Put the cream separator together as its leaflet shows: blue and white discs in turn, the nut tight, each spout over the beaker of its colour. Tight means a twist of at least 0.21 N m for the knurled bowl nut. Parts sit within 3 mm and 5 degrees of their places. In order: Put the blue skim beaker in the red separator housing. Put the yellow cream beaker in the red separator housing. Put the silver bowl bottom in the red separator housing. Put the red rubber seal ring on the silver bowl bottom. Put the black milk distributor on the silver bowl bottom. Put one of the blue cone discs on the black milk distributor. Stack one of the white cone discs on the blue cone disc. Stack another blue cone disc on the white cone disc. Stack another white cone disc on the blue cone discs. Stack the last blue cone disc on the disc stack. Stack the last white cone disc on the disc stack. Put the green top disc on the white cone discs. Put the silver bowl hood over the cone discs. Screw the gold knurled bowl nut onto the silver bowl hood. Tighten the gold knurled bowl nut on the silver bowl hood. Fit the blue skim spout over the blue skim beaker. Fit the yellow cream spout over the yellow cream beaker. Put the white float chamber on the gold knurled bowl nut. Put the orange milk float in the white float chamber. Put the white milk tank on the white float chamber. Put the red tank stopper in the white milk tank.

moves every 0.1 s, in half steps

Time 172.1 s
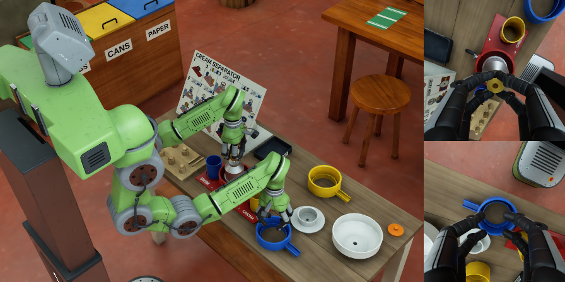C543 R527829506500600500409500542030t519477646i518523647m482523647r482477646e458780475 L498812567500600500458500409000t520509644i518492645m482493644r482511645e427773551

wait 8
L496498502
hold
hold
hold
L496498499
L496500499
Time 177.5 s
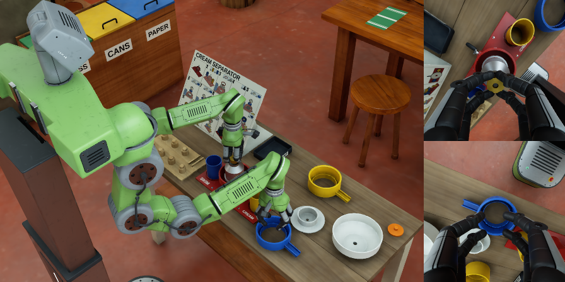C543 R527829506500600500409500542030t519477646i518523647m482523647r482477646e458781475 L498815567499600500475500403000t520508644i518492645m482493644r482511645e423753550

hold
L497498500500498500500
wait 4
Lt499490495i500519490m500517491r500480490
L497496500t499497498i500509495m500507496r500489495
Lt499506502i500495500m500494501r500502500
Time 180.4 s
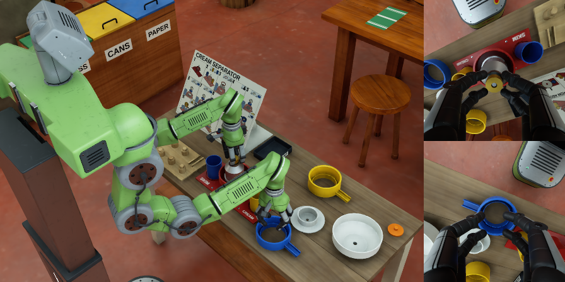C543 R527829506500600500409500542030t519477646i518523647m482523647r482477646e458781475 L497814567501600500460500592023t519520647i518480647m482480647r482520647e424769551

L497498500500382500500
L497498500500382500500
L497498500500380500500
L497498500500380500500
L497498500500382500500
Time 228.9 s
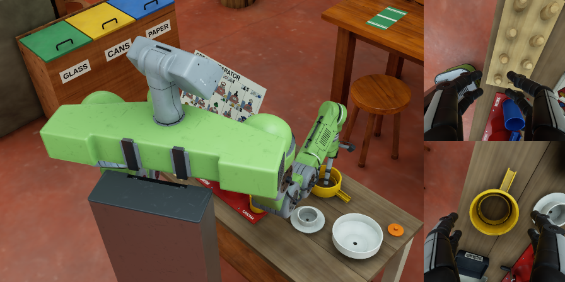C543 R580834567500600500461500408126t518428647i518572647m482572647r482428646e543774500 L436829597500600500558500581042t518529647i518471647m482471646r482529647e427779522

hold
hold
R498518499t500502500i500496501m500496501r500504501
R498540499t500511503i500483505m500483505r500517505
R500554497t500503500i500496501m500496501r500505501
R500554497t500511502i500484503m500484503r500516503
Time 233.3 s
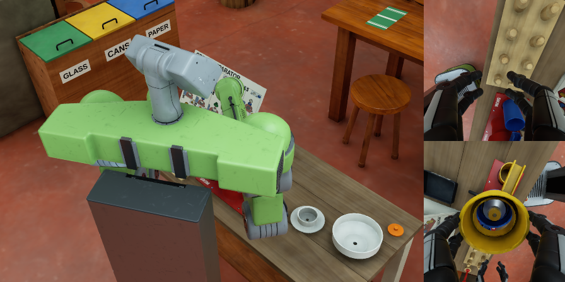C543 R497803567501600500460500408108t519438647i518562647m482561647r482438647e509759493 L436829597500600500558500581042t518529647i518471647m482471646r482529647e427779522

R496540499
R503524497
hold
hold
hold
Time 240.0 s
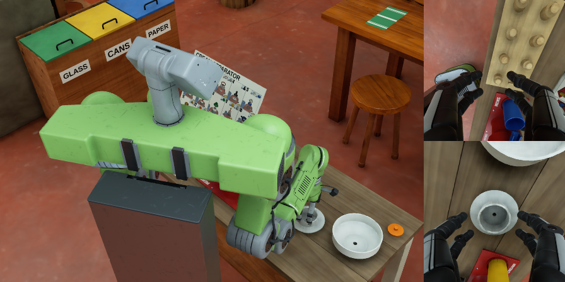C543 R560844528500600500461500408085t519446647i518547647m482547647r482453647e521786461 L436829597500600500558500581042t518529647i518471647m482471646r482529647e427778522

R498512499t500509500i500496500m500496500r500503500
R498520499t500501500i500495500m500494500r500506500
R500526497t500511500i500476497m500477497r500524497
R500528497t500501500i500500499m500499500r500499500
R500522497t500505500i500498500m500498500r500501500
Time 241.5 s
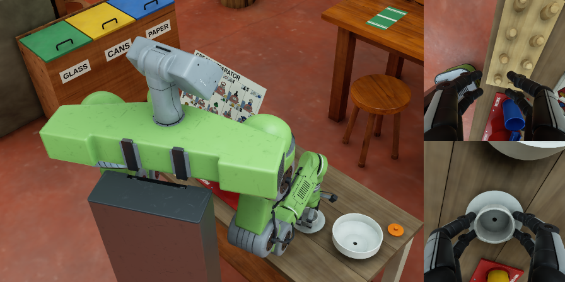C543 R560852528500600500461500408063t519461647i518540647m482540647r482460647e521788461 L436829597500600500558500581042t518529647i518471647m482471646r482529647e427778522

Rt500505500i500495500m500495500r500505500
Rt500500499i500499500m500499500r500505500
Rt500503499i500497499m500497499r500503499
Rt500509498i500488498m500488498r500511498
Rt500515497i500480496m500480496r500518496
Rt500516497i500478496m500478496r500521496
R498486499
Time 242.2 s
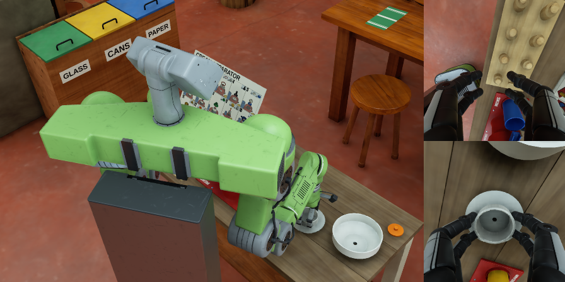C543 R560852528500600500461500408057t519463646i518537646m482537646r482464646e521788461 L436829597500600500558500581042t518529647i518471647m482471646r482529647e427778522

R498470499
R497448500
R493430505
R484412512
R473402525
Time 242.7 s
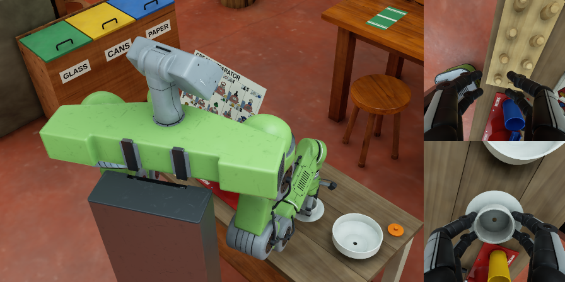C543 R558838529500600501461501408057t519464646i518537646m482537646r482464646e521784462 L436829597500600500558500581042t518529647i518471647m482471646r482529647e427778522

R461402532
R452408540
R442416545
R435422550
R428428552
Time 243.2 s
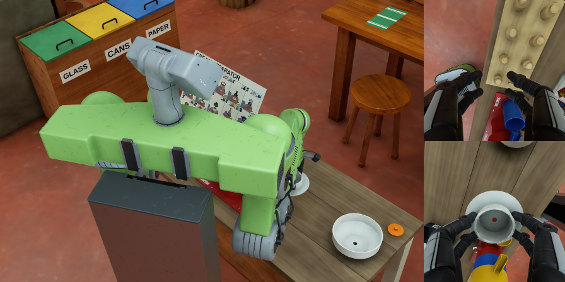C543 R544814541501600500461501408057t519464646i518537646m482537646r482464646e521773469 L436829597500600500558500581042t518529647i518471647m482471646r482529647e427778522

R423434552
R417442553
R414448553
R413456551
R408460550
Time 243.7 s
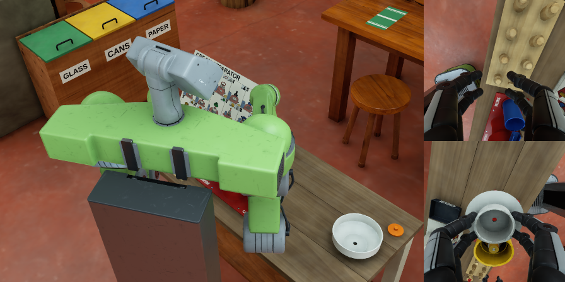C543 R522800555501600500461500408057t519464646i518537646m482537646r482464646e518761480 L436829597500600500558500581042t518529647i518471647m482471646r482529647e427778522

R405468548
R402476545
R409492540
R421508532
R448522521
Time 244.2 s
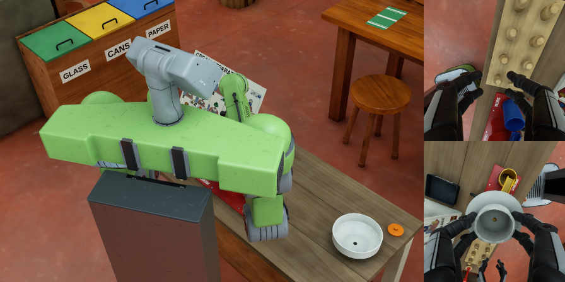C543 R500798566501600499461500408057t519464646i518537646m482537646r482464646e511755491 L436829597500600500558500581042t518529647i518471647m482471646r482529647e427778522

R474526509
R493518502
R500508497
hold
hold
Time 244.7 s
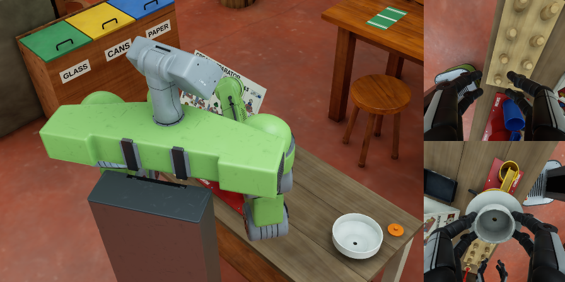C543 R497802567500600500461500408057t519464646i518537646m482537646r482464646e509758492 L436829597500600500558500581042t518529647i518471647m482471646r482529647e427778522

hold
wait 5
R503496497
hold
R501498498
hold
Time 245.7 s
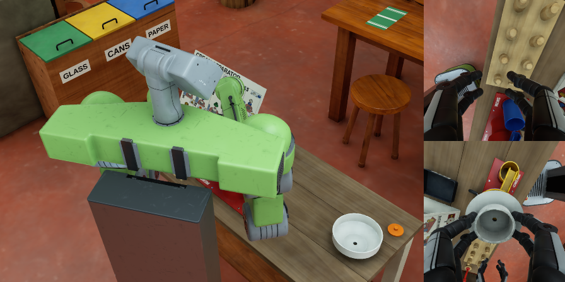C543 R498802567500600500461500408057t519464646i518537646m482537646r482464646e509758492 L436829597500600500558500581042t518529647i518471647m482471646r482529647e427778522

R500500497
R500510497
R500520497
R500524497
R500520497e500520503 Le500498503
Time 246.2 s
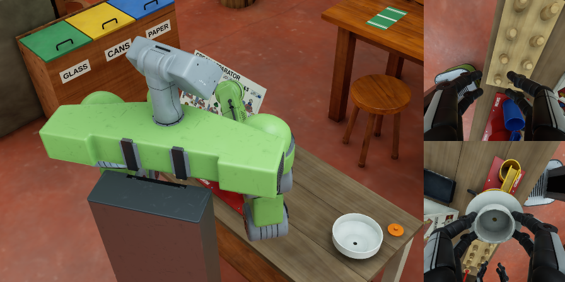C543 R497806567500600500461500408057t519464646i518537646m482537646r482464646e509760492 L436829597500600500558500581042t518529647i518471647m482471646r482529647e427778522

hold
R503502497
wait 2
R500500497t499511498i501484497m501484497r501515497
Rt500504500i500495500m500495500r500505500
Rt500499500i500501500m500501500r500499500
Rt500499500i500501500m500501500r500499500
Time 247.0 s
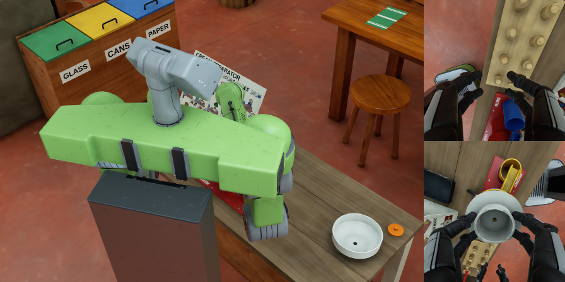C543 R497807567500600500461500408061t519462646i518539646m482539646r482463647e509762492 L436829597500600500558500581042t518529647i518471647m482471646r482529647e427778522

Rt500498500i500502500m500502500r500498500
R501496498t500498500i500502500m500502500r500498500
R504478495t500495500i500505500m500505500r500494500
R512458492500502500500t500493500i500507500m500507500r500492500
R539452483500508500500t499495500m500505500
R569460473500512500500i500503500
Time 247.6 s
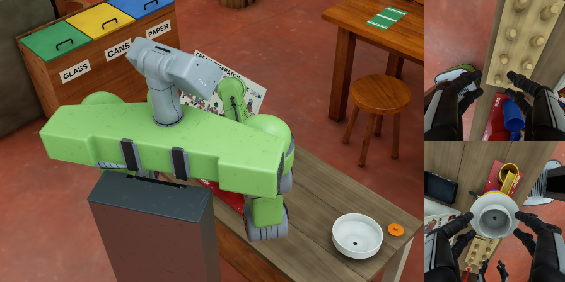C543 R501800566500600500459500409074t519455647i518545646m482545646r482455647e510758491 L436829598500600500558500581042t518529647i518471647m482471646r482529647e427778522

R591478463500516500500r500499500
R605494459498518499500
R610508456498518499500
R609514457498518499500
R608518456498518499500
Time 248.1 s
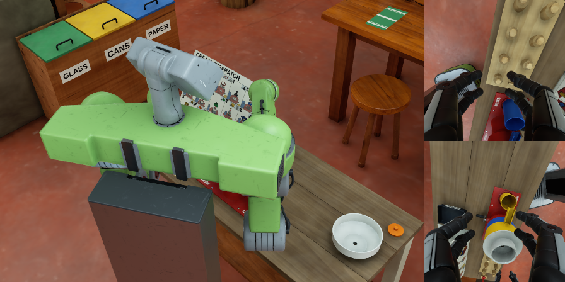C543 R526799556500600501446500416075t518455647i518546646m482546646r482454647e519759482 L436829597500600500558500581042t518529647i518471647m482471646r482529647e427778522

R606522457498518499500
R606524457498518499500
R605526459498518499500
R605528459500518500500e528530490 Le500498503
R603530457501518498500
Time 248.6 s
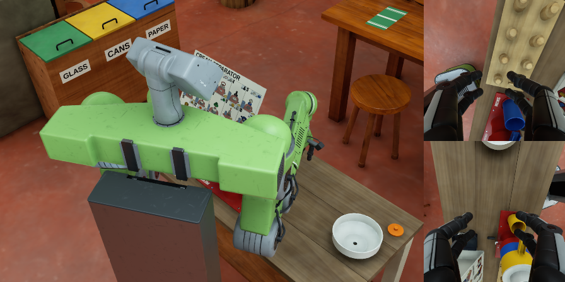C543 R553806546499600500433499426075t518455647i518546646m482546646r482454647e526764477 L436829597500600500558500581042t518529647i518471647m482471646r482529647e426778522

R603532457500518497500
R602532459500516497500
R602536459498516499500
R602536459500518497500
R601536460500518497500
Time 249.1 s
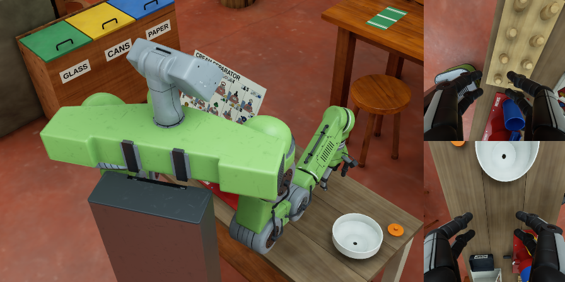C543 R580815535499600500422499437075t518454647i518546646m482546646r482454647e535770476 L436829597500600500558500581042t518529647i518471647m482471646r482529647e426778522

R601538460501518498500
R601540460501518498500
R599542462500516497500
R599542462500516497500
R598544461501518496500
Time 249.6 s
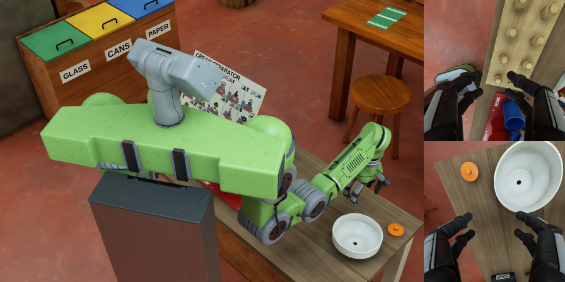C543 R606825526498600499414498450075t518454647i518546646m482546646r482454647e547772478 L436829597500600500558500581042t518529647i518471647m482471646r482529647e426778522

R597546462501518496500
R594548462500516497500
R581546467500514497500
R565546474501510496500
R539540486501506496500
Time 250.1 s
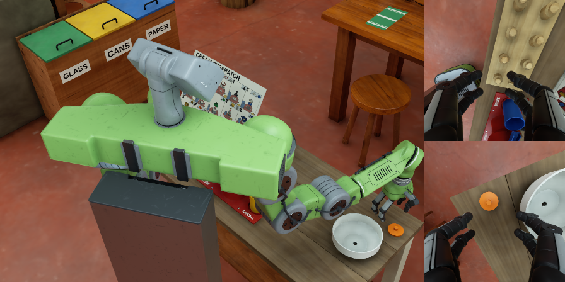C543 R627837518498600499408498461075t518454647i518546646m482546646r482454647e562771478 L436829597500600500558500581042t518529647i518471647m482471646r482529647e426778522

R517532493
R502518501
hold
hold
hold
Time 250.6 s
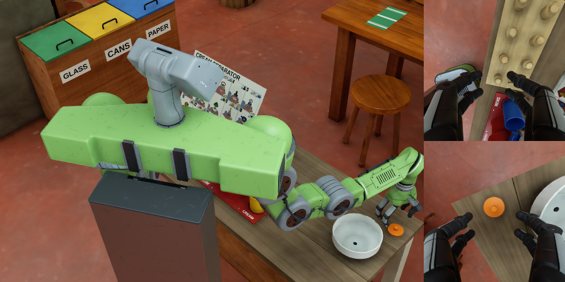C543 R631843516500600500407500463075t518454647i518546646m482546646r482454647e564772479 L436829597500600500558500581042t518529647i518471647m482471646r482529647e427778522

R498498499
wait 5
R494498500
hold
hold
hold
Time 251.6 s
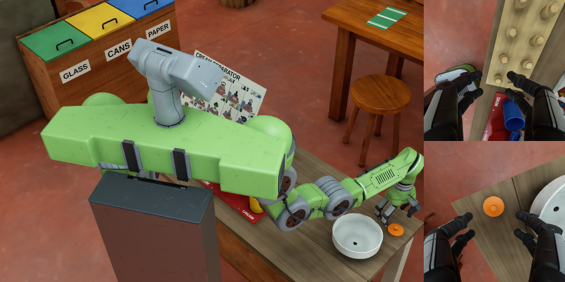C543 R630843517500600500407500463075t518454647i518546646m482546646r482454647e563772479 L436829597500600500558500581042t518529647i518471647m482471646r482529647e427778522

R498502499t500505500i500495500m500495500r500505500
R498506499t500511500i500489500m500489500r500511500
R498508499t500512500i500488500m500488500r500512500
R498508499t500512500i500488500m500488500r500512500
R496510499t500512500i500488500m500488500r500512500
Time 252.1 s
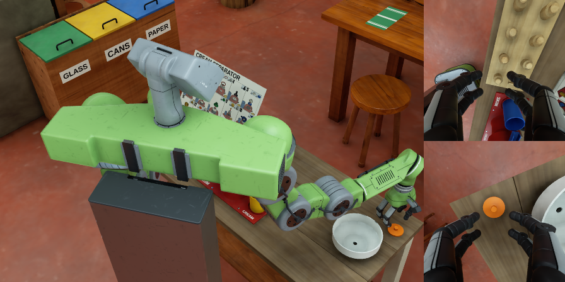C543 R630845517500600500407500463051t518467647i518534647m482534646r482466647e564772479 L436829597500600500558500581042t518529647i518471647m482471646r482529647e427778522

R496510499t500512500i500488500m500488500r500512500
R497510497t500510500i500488500m500488500r500512500
R498508499t500505500i500495500m500495500r500505500
R498508499t500503500i500495500m500495500r500505500
R498510499t500508498i500490497m500490497r500511497
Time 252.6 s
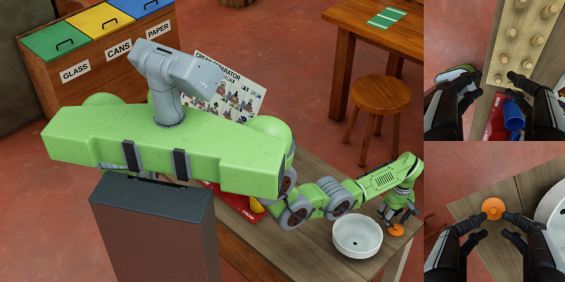C543 R630848517500600500407500463023t518481647i518520647m482520646r482480647e564773479 L436829597500600500558500581042t518529647i518471647m482471646r482529647e427778522

R498512499t500501500i500498500m500498500r500502500
R498514499
R498516499
R496516499
R497508500
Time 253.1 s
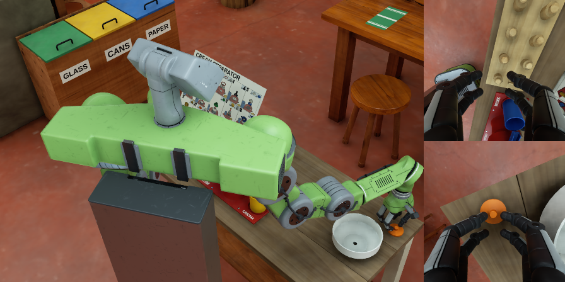C543 R630852517500600500407500463021t518482647i518518646m482518646r482482647e564773479 L436829597500600500558500581042t518529647i518471647m482471646r482529647e427778522

hold
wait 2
R497500497t500505500i500495500m500496500r500505500
hold
Rt500505500i500495500m500495500r500505500
R498498499t500504500i500495500m500495500r500505500
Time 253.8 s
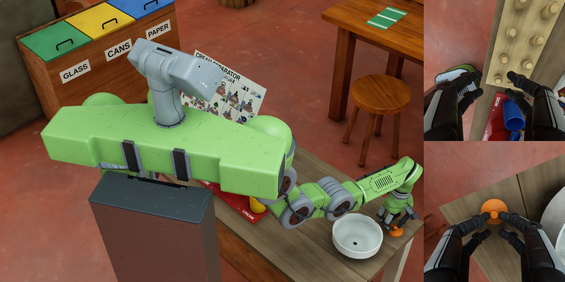C543 R630853517500600500407500463012t518486647i518515647m482515646r482486647e564773479 L436829597500600500558500581042t518529647i518471647m482471646r482529647e427778522

Rt500507497i500490496m500491496r500510496
R498498499t500518491i500473486m500475487r500526486
Rt500527484i500462475m500466477r500535476
R498496499t500523487i500466479m500475484r500526483
R498484499i500467481m500475486r500525485
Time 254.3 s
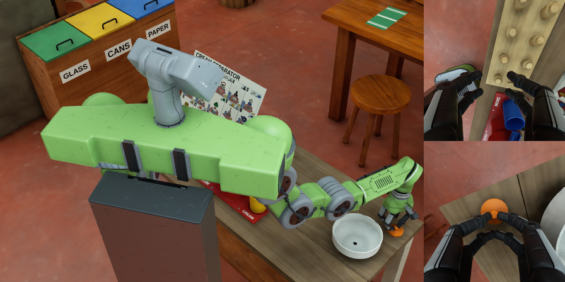C543 R630853517500600500407500463007t518489646i518512646m482505642r482496643e564773479 L436829597500600500558500581042t518529647i518471647m482471646r482529647e427778522

R496470499t500522488m500476486r500524485
R486448504t500520490i500471484m500479488r500521488
R474432509t500513494i500479490m500487494r500513494
R453420517t500514494
R434420524t500516493i500476488m500484492r500517491
